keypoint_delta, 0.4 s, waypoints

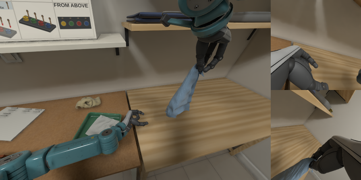R 224 125 283, 17 98 8, 90 -18 39, 0, tips 16 41 124, 22 51 126, 3 45 123. L 47 436 304, 88 41 24, 26 0 -97, 32, tips 15 -12 125, 15 -74 126, 6 -43 75. Base. Head -12 38. Camera 552, 0 62 79, 100 0 0

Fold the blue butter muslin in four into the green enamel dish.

R503500501498500505496500511t503529486i497478489m502494497 L498499497499497509504498490t500491499i501509499m500500499 B500500500 E499500
